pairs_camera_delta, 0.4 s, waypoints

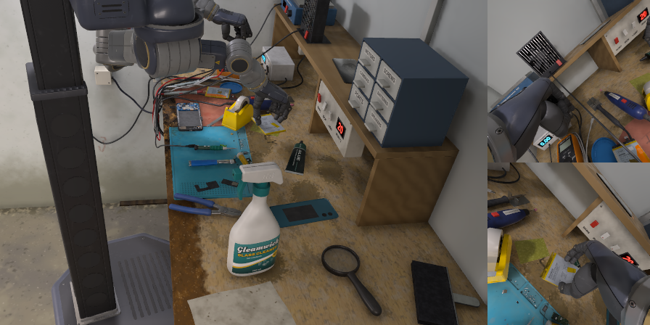R 71 -124 1296, -7 80 59, 92 -18 36, 47, tips 14 16 124, 24 77 125, 7 79 125, -10 43 55, -22 42 51. L -1 -386 1510, 35 78 52, -93 23 28, 0, tips 21 -44 81, 17 -48 125, 6 -44 75, -10 -40 66, -22 -38 60. Base. Camera 754, 8 -80 -59

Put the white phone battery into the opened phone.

R: position x=-2 y=-6 z=+8 rotation rx=+0.2 ry=-0.6 rz=-0.4 grip=-15 thumb thumb_x=+3 thumb_y=+18 thumb_z=-3 index index_x=-1 index_y=-9 index_z=-2 middle middle_x=+0 middle_y=-8 middle_z=-2 ring ring_x=+0 ring_y=-1 ring_z=+0 little little_x=+1 little_y=+0 little_z=+0 | L: position x=+0 y=+0 z=+0 thumb thumb_x=+0 thumb_y=+0 thumb_z=+0 index index_x=+0 index_y=+0 index_z=+0 middle middle_x=+0 middle_y=+0 middle_z=+0 ring ring_x=+0 ring_y=+0 ring_z=+0 little little_x=+0 little_y=+0 little_z=+0 | base forward=+0 left=+0 turn_left=+0.0
